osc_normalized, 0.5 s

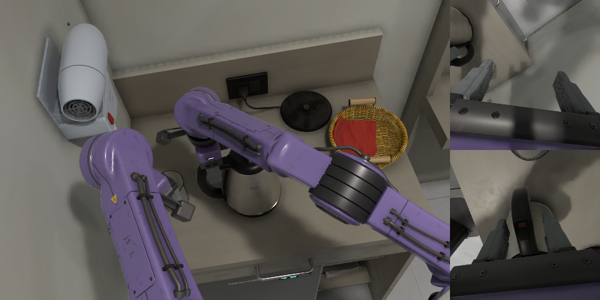R 636 -204 167, -1 0 -100, 77 -63 -1, 52. L 551 20 349, 0 0 -100, 0 100 0, 94. Camera 204 147 1023, 42 -39 -82, -78 -61 -11

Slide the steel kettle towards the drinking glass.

[0.000, -0.001, -0.006, -0.009, -0.009, -0.013, 0.74, 0.000, 0.000, 0.000, 0.000, 0.000, 0.000, -1.00]
